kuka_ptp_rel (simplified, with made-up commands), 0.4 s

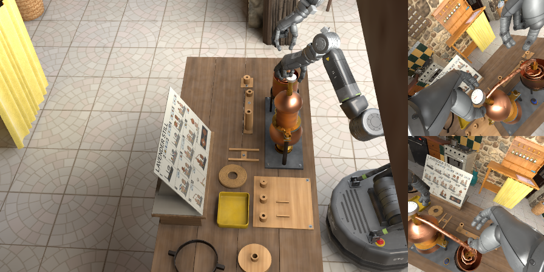R joints 133 52 -107 99 95 -67 62, 527 -216 416, 3 32 -95, 99 -14 -1, 27, tips 15 25 125, 24 68 125, 6 67 125, -10 41 66, -21 39 60. L joints 100 9 -59 78 64 -94 37, 541 -37 416, 2 -1 -100, -90 43 -2, 51, tips 15 -14 124, 23 -80 125, 6 -80 125, -10 -40 66, -22 -39 59. Torso joints 276. Base. Camera 910 1281 1636, -2 -66 -75, -99 9 -5

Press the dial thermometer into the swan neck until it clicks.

R: PTP_REL {A1 0.02, A2 -0.03, A3 0.01, A4 0.03, A5 -0.01, A6 -0.02, A7 0.05}
R: GRIP(27.2)
L: PTP_REL {A1 2.08, A2 0.76, A3 1.63, A4 -0.31, A5 1.62, A6 -2.19, A7 -0.87}
